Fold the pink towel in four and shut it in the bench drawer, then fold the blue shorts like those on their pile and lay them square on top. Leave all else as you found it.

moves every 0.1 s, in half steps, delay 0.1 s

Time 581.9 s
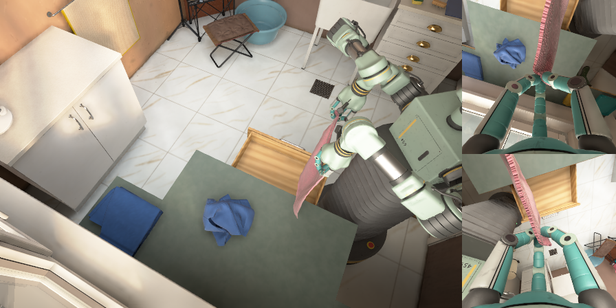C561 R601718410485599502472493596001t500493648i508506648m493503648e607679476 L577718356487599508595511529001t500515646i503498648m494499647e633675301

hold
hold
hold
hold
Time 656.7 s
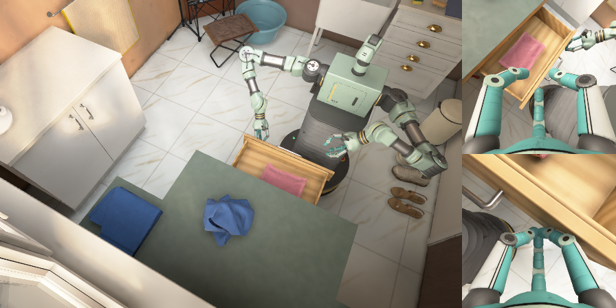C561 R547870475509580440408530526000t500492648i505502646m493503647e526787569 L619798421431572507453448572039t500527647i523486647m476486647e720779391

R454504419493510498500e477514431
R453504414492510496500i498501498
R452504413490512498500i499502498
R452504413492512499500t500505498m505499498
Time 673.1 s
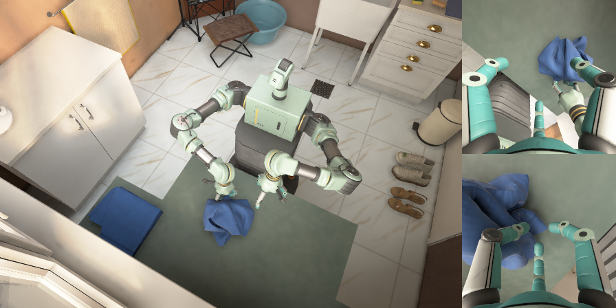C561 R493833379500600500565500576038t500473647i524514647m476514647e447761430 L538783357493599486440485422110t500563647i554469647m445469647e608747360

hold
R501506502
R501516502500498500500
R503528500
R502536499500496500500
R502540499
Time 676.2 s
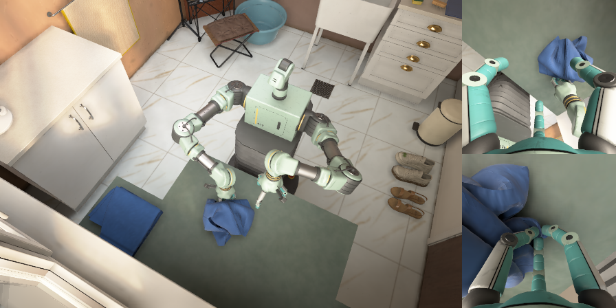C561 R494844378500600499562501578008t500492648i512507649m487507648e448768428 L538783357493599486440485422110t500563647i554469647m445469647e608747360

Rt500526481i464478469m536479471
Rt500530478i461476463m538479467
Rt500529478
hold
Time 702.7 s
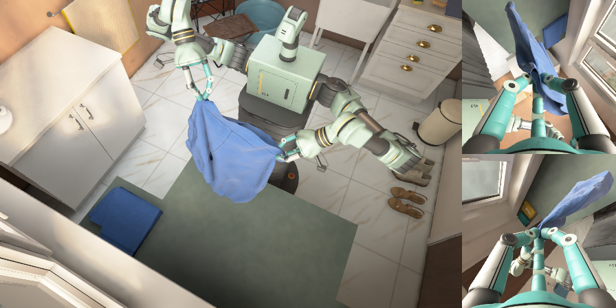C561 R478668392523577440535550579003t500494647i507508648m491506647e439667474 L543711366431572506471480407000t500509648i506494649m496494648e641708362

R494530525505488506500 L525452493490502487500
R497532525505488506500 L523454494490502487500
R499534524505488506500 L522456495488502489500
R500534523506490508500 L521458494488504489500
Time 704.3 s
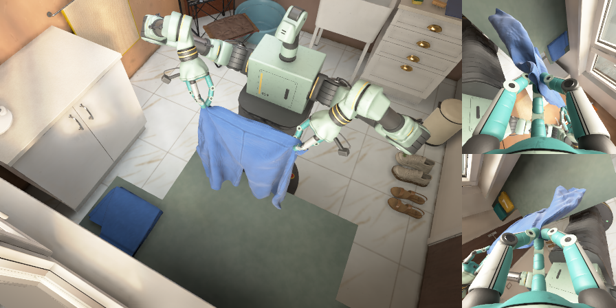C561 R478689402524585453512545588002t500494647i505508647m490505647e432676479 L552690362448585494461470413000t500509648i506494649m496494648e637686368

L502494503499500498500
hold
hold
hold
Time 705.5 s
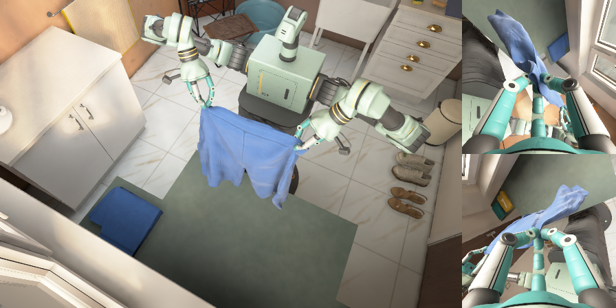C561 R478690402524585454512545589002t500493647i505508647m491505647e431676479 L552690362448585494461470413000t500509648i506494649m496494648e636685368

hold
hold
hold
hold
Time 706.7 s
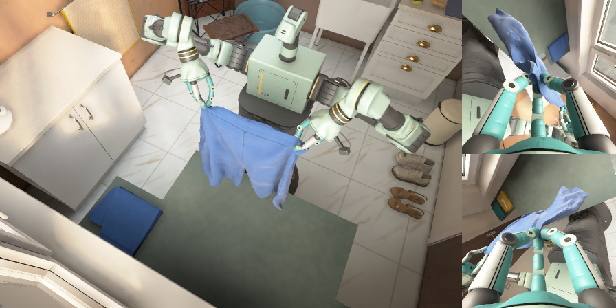C561 R478690402524585454512545589002t500493647i505508647m491505647e431676479 L552690362448585494461470413000t500509648i506494649m496494648e636685368

hold
hold
hold
hold
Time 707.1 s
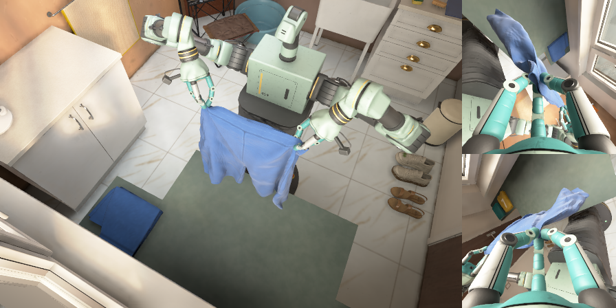C561 R478690402524585454512545589002t500493647i505508647m491505647e431676479 L552690362448585494461470413000t500509648i506494649m496494648e636685368

hold
hold
hold
hold
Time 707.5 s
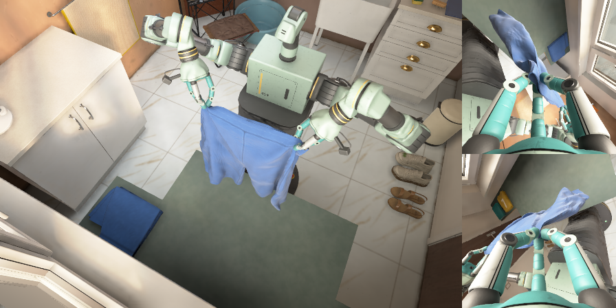C561 R478690402524585454512545589002t500493647i505508647m491505647e431676479 L552690362448585494461470413000t500509648i506494649m496494648e636685368

hold
hold
hold
hold
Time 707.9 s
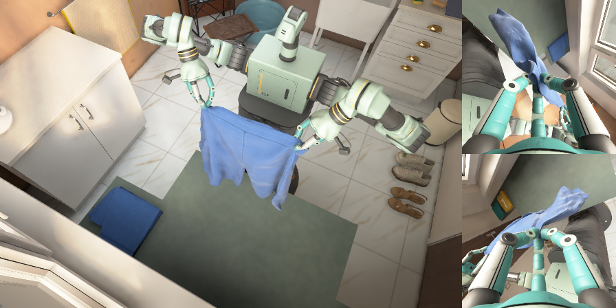C561 R478690402524585454512545589002t500493647i505508647m491505647e431676479 L552690362448585494461470413000t500509648i506494649m496494648e636685368

hold
hold
hold
hold
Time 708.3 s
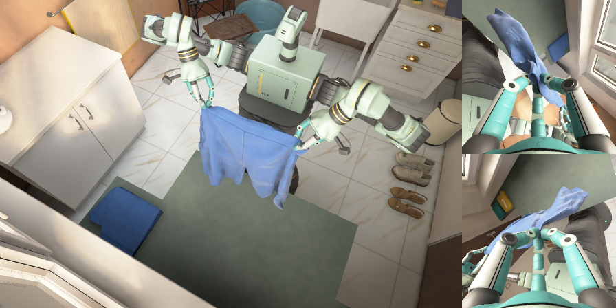C561 R478690402524585454512545589002t500493647i505508647m491505647e431676479 L552690362448585494461470413000t500509648i506494649m496494648e636685368

hold
hold
hold
hold
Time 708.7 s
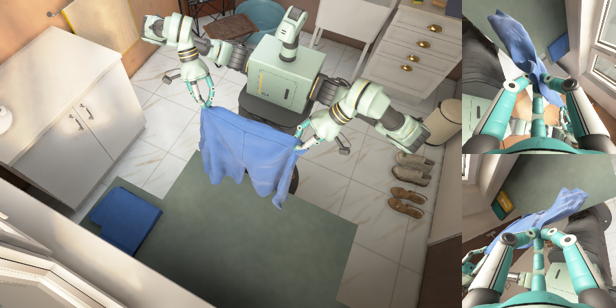C561 R478690402524585454512545589002t500493647i505508647m491505647e431676479 L552690362448585494461470413000t500509648i506494649m496494648e636685368

hold
hold
hold
hold
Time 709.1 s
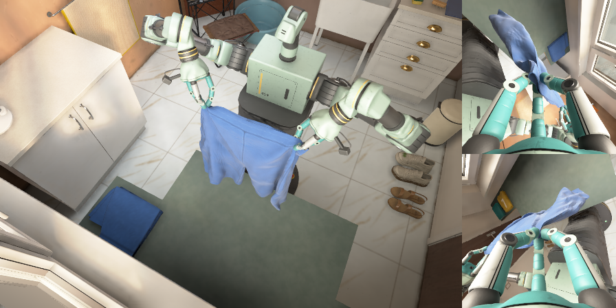C561 R478690402524585454512545589002t500493647i505508647m491505647e431676479 L552690362448585494461470413000t500509648i506494649m496494648e636685368

hold
hold
hold
hold
hold
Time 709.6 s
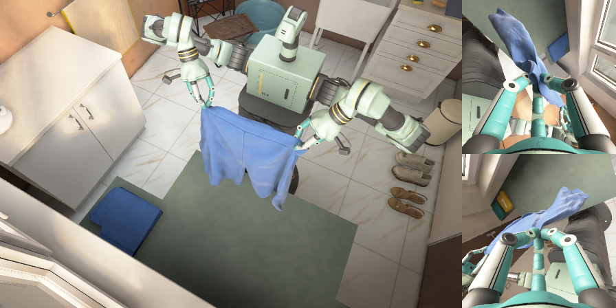C561 R478690402524585454512545589002t500493647i505508647m491505647e431676479 L552690362448585494461470413000t500509648i506494649m496494648e636685368

hold
hold
hold
hold
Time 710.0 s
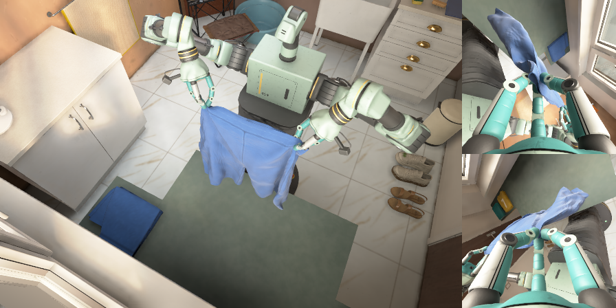C561 R478690402524585454512545589002t500493647i505508647m491505647e431676479 L552690362448585494461470413000t500509648i506494649m496494648e636685368

hold
hold
hold
hold
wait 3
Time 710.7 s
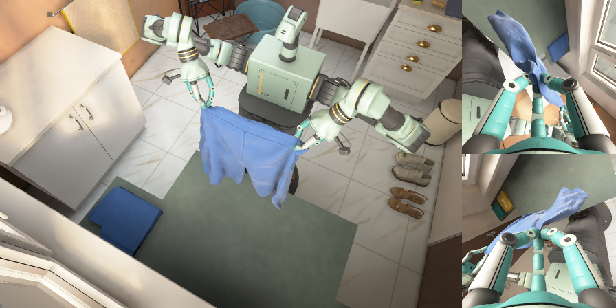C561 R478690402524585454512545589002t500493647i505508647m491505647e431676479 L552690362448585494461470413000t500509648i506494649m496494648e636685368

hold
hold
hold
hold
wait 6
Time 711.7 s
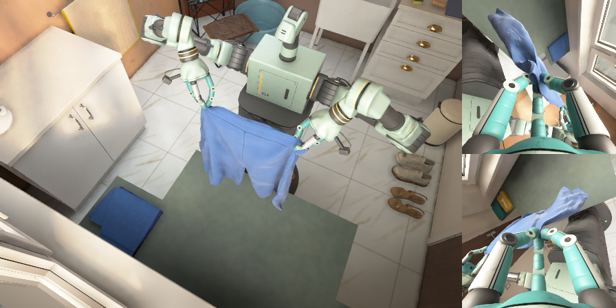C561 R478690402524585454512545589002t500493647i505508647m491505647e431676479 L552690362448585494461470413000t500509648i506494649m496494648e636685368

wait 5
B496503500
B488509500
B477517500
L515494509 B468524500
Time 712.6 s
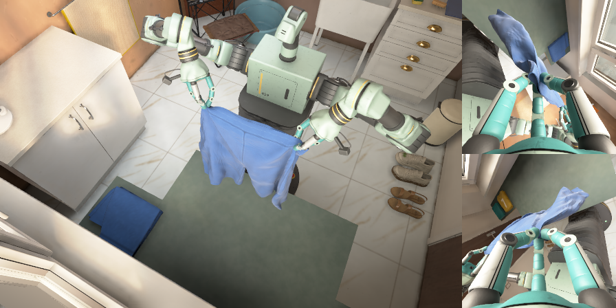C561 R479690402525585454512544589002t500493647i505508647m491505647e436676481 L554690362449586494461471413000t500509648i506494649m496494648e641685371

B460530500
B453535500
B448539500
B445541499
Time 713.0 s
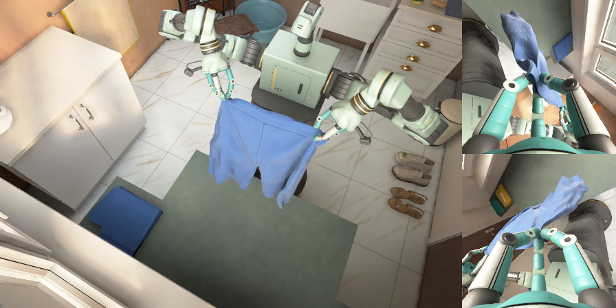C561 R501689413524585454511545589002t500493647i505508647m491505647e457676491 L575689373448585494461470413000t500509648i506494649m496494648e662685381

B445541499
B446540499
B449538500
B453535500
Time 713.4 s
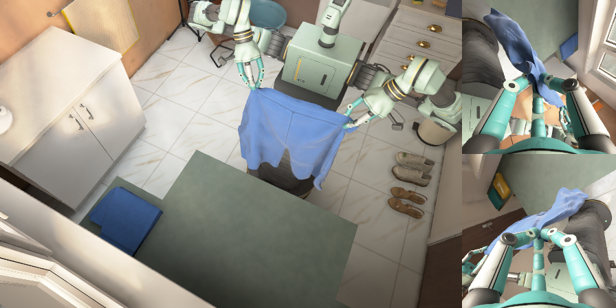C561 R526689425524585454512545589002t500493647i505508647m491505647e482676503 L600690384448585494461470413000t500509648i506494649m496494648e686685392

B459531500
B466525500
B476518500
B486510500
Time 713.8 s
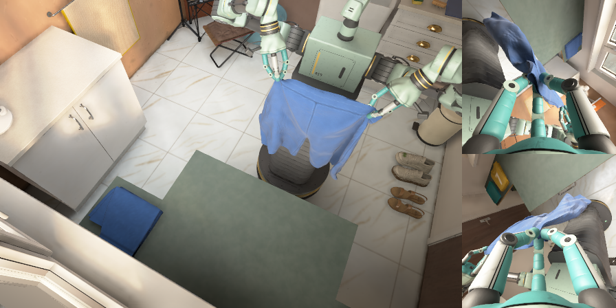C561 R544689433524585454512545589002t500493647i505508647m491505647e496676509 L618689392448585494461470413000t500509648i506494649m496494648e700685398

hold
hold
hold
R501496504
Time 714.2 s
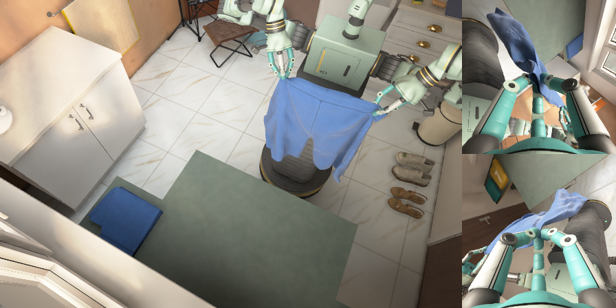C561 R546690434524585454512545589002t500493647i505508647m491505647e500677511 L620690394448585494461470413000t500509648i506494649m496494648e703685400

hold
hold
hold
hold
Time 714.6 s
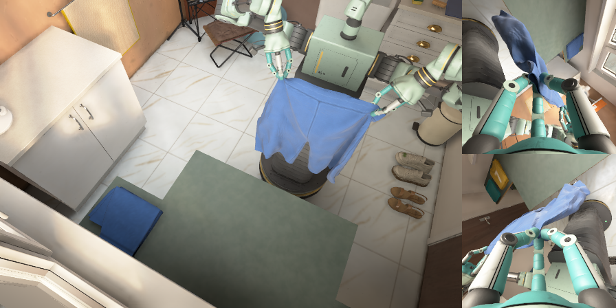C561 R547689435524585454512545589002t500493647i505508647m491505647e500676512 L621689394448585494461470413000t500509648i506494649m496494648e704685400

hold
hold
hold
hold
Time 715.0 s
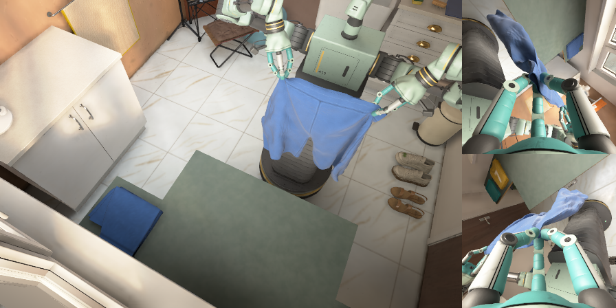C561 R546690434524585454512545589002t500493647i505508647m491505647e500676511 L620690394448585494461470413000t500509648i506494649m496494648e704685400

hold
L504498505
hold
hold
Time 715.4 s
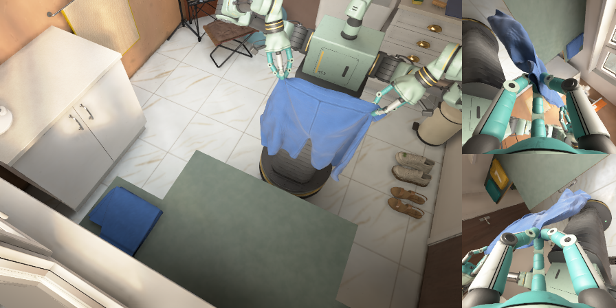C561 R546689434524585454512545589002t500493647i505508647m491505647e500676511 L620690394448585494461470413000t500509648i506494649m496494648e704685400

hold
hold
hold
hold
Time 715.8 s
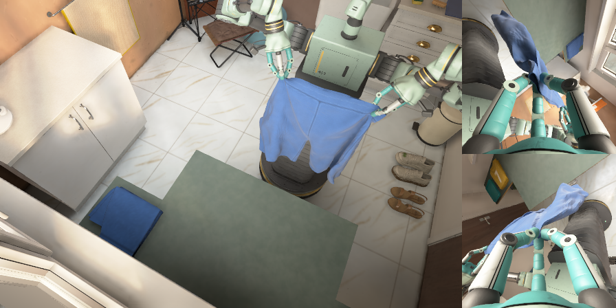C561 R546690434524585454512545589002t500493647i505508647m491505647e500676511 L620690394448585494461470413000t500509648i506494649m496494648e704685400

hold
hold
hold
hold
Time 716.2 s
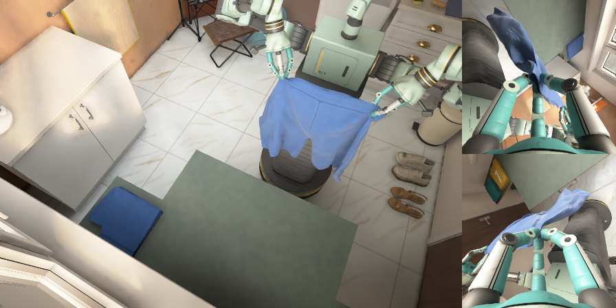C561 R546689434524585454512545589002t500493647i505508647m491505647e500676511 L620690394448585494461470413000t500509648i506494649m496494648e704685400

hold
hold
hold
hold
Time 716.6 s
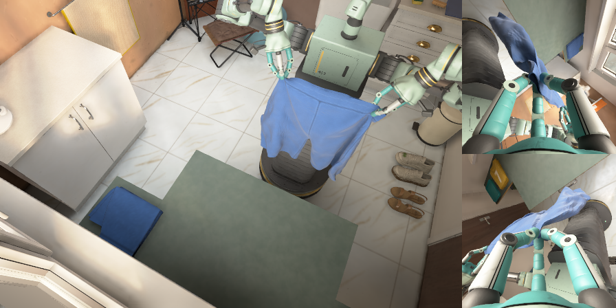C561 R546690434524585454512545589002t500493647i505508647m491505647e500676511 L620690394448585494461470413000t500509648i506494649m496494648e704685400

hold
hold
hold
hold
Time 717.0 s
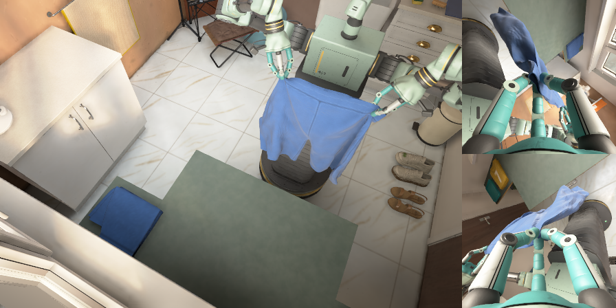C561 R546690434524585454512545589002t500493647i505508647m491505647e500676511 L620690394448585494461470413000t500509648i506494649m496494648e704685400

hold
hold
hold
hold
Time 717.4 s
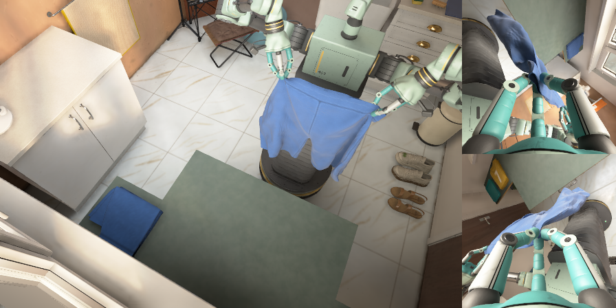C561 R546690434524585454512545589002t500493647i505508647m491505647e500676511 L620690394448585494461470413000t500509648i506494649m496494648e704685400

hold
hold
hold
hold
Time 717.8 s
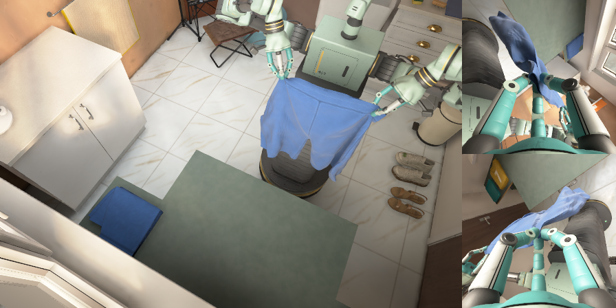C561 R546690434524585454512545589002t500493647i505508647m491505647e500676511 L620690394448585494461470413000t500509648i506494649m496494648e704685400

hold
hold
hold
hold
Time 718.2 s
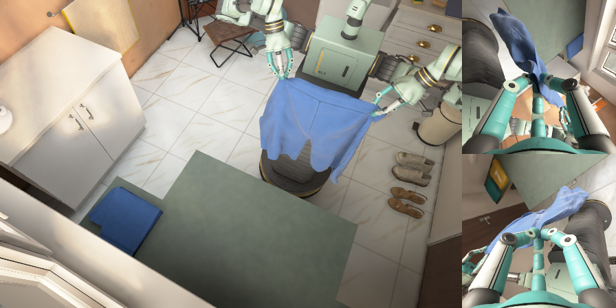C561 R546690434524585454512545589002t500493647i505508647m491505647e500676511 L620690394448585494461470413000t500509648i506494649m496494648e704685400

hold
hold
hold
hold
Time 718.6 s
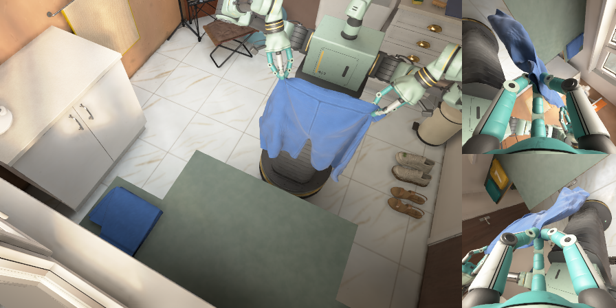C561 R546690434524585454512545589002t500493647i505508647m491505647e500676511 L620690394448585494461470413000t500509648i506494649m496494648e704685400

hold
hold
hold
hold
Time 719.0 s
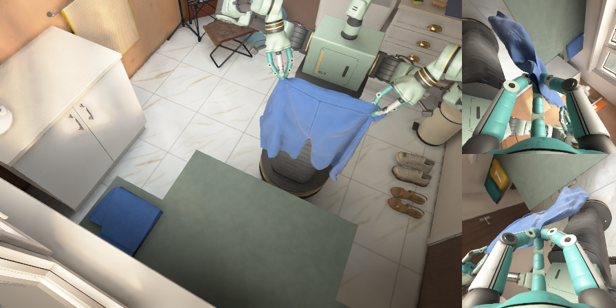C561 R546690434524585454512545589002t500493647i505508647m491505647e500676511 L620690394448585494461470413000t500509648i506494649m496494648e704685400

R497502505 L498500507
R492508509501500502500 L493506511
R487514513 L488514514499500498500
R485518517500500503500 L484518515
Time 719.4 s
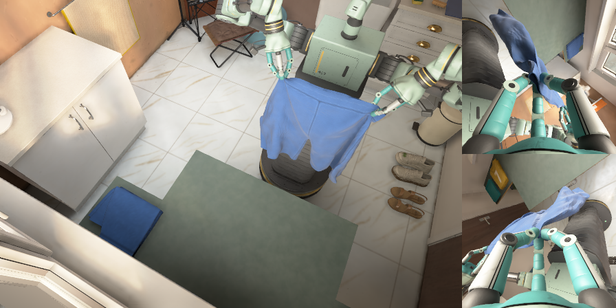C561 R546690435524586454512545589002t500493647i505508647m491505647e499677512 L620691395448585494461470413000t500509648i506494649m496494648e704685400

R482522519500500503500 L481520518
R478524520501502504500 L478522520499500498500
R476526522501502504500 L476526522
R475528523501502504500 L476528524500500497500
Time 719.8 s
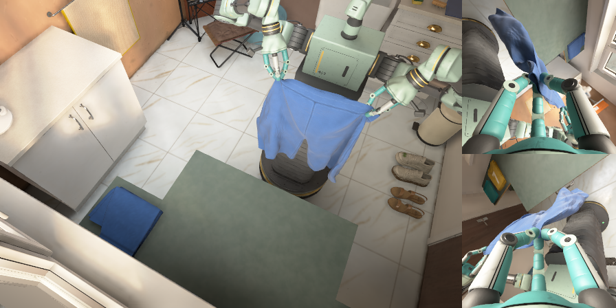C561 R543694437522586454511545589002t500493647i505508647m491505647e497679515 L617694396449586493460470413000t500509648i506494649m496494648e702686399

R476530524501500504500 L473530524
R474532526501500504500 L473532527500500497500
R473534527502500506500 L470534527
R470536527 L471536528499500498500
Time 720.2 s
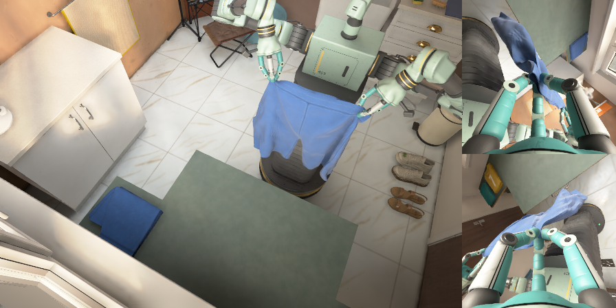C561 R538700440520587454511544589002t500493647i505508647m491505647e494684520 L612700400451587493460471413000t500509648i506494649m496494648e698688396

R468538528501502507500 L470538527499500498500
R468538528 L468538528499500498500
R470538529501502507500 L468538528
R470538529 L468538531500500497500
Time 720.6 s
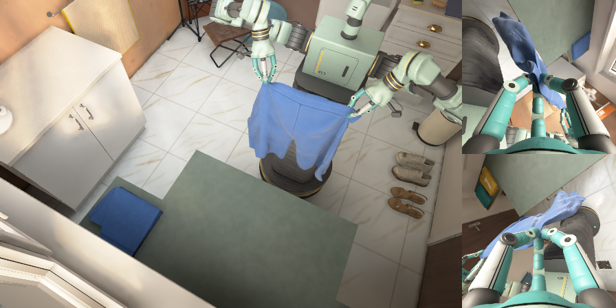C561 R533706444517588455510544589002t500493647i505508647m491505647e492689525 L606707404452587493460471413000t500509648i506494649m496494648e694690394

R470540529502502506500 L468538531
R470540529502500506500 L468540531499500496500
R468540528502500506500 L470540529
R468538528501500507500 L470540529
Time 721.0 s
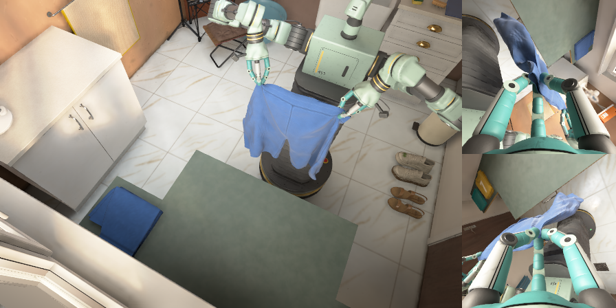C561 R527713449514588455509544590002t500493647i505508647m490505647e490693531 L601713409454588493459471413000t500509648i506494649m496494648e687691392

R468538528501502507500 L470538527499500498500
R471536528 L470536527
R473536527501502504500 L473536527499498498500
R474534526501500504500 L473534527499498498500
